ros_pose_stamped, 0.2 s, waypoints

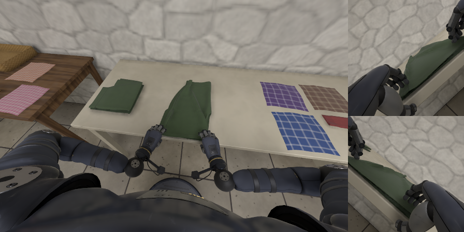R 387 -99 814, 57 16 -81, 78 21 59, 46, tips 15 17 124, 21 78 125, 4 78 125, -13 78 122, -28 80 110. L 386 112 813, 58 -15 -80, -78 21 -60, 46, tips 15 -16 125, 21 -77 125, 4 -77 125, -13 -78 122, -28 -80 109. Base. Head 8 55. Camera 121 10 1393, 57 8 -82, 14 -99 0
right_pose: {position: {x: 0.3870, y: -0.0989, z: 0.8138}, orientation: {x: 0.577, y: 0.755, z: 0.248, w: 0.189}}
right_gripper: {position: 0.0465}
right_thumb: {thumb_x: 0.0149, thumb_y: 0.0165, thumb_z: 0.1242}
right_index: {index_x: 0.0211, index_y: 0.0781, index_z: 0.1252}
right_middle: {middle_x: 0.0038, middle_y: 0.0780, middle_z: 0.1251}
right_ring: {ring_x: -0.0126, ring_y: 0.0781, ring_z: 0.1218}
right_little: {little_x: -0.0279, little_y: 0.0801, little_z: 0.1095}
left_pose: {position: {x: 0.3855, y: 0.1122, z: 0.8133}, orientation: {x: -0.580, y: 0.752, z: -0.247, w: 0.193}}
left_gripper: {position: 0.0456}
left_thumb: {thumb_x: 0.0150, thumb_y: -0.0165, thumb_z: 0.1246}
left_index: {index_x: 0.0212, index_y: -0.0774, index_z: 0.1251}
left_middle: {middle_x: 0.0038, middle_y: -0.0769, middle_z: 0.1250}
left_ring: {ring_x: -0.0129, ring_y: -0.0780, ring_z: 0.1219}
left_little: {little_x: -0.0275, little_y: -0.0802, little_z: 0.1092}
base: {forward: 0.0000, left: 0.0000, turn_left: 0.000}
head: {pan: 0.140, tilt: 0.959}

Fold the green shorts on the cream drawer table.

right_pose: {position: {x: 0.3906, y: -0.0999, z: 0.8147}, orientation: {x: 0.579, y: 0.758, z: 0.238, w: 0.181}}
right_gripper: {position: 0.0553}
right_thumb: {thumb_x: 0.0150, thumb_y: 0.0115, thumb_z: 0.1242}
right_index: {index_x: 0.0211, index_y: 0.0821, index_z: 0.1252}
right_middle: {middle_x: 0.0038, middle_y: 0.0822, middle_z: 0.1251}
right_ring: {ring_x: -0.0126, ring_y: 0.0830, ring_z: 0.1218}
right_little: {little_x: -0.0279, little_y: 0.0849, little_z: 0.1095}
left_pose: {position: {x: 0.3899, y: 0.1127, z: 0.8146}, orientation: {x: -0.582, y: 0.755, z: -0.237, w: 0.184}}
left_gripper: {position: 0.0553}
left_thumb: {thumb_x: 0.0151, thumb_y: -0.0114, thumb_z: 0.1246}
left_index: {index_x: 0.0212, index_y: -0.0819, index_z: 0.1251}
left_middle: {middle_x: 0.0038, middle_y: -0.0825, middle_z: 0.1250}
left_ring: {ring_x: -0.0129, ring_y: -0.0826, ring_z: 0.1219}
left_little: {little_x: -0.0278, little_y: -0.0849, little_z: 0.1092}
base: {forward: 0.0003, left: 0.0000, turn_left: 0.000}
head: {pan: 0.138, tilt: 0.959}
